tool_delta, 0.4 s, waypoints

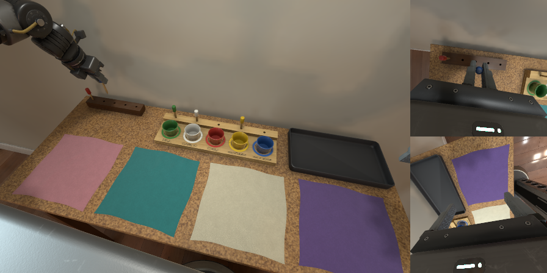R 413 354 171, 1 100 0, -26 0 -96, 110. L -386 440 630, 13 90 41, 95 0 -31, 14. Base. Head 16 51. Camera 1447, 0 78 63, 100 0 0

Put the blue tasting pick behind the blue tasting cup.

R500500500 L513663478495500510496 B500500500
